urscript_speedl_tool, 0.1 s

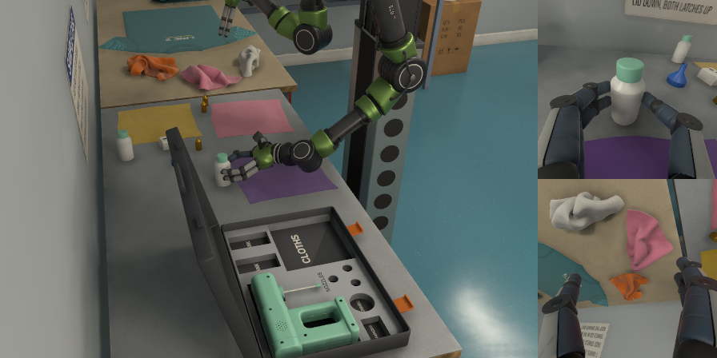R -155 640 2017, -24 94 24, -15 21 -97, 126, tips 0 -75 146, 12 74 147, -12 74 147. L -123 835 1299, -95 24 -21, -22 0 98, 38, tips 0 26 145, 12 -28 147, -12 -28 147. Base. Camera 884, 0 56 83, 100 0 0

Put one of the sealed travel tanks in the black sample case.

speedl(in_tool([0.000, 0.000, 0.000, 0.00, 0.00, 0.00]), a=5) # right
rq_move(0) # right
set_thumb([0.000, 0.000, 0.000]) # right
set_index([0.000, 0.000, 0.000]) # right
set_middle([0.000, 0.000, 0.000]) # right
speedl(in_tool([0.008, 0.002, 0.000, 0.00, 0.00, 0.00]), a=5) # left
rq_move(209) # left
set_thumb([0.000, 0.000, 0.000]) # left
set_index([0.000, 0.000, 0.000]) # left
set_middle([0.000, 0.000, 0.000]) # left
set_base([0.000, 0.000, 0.00])
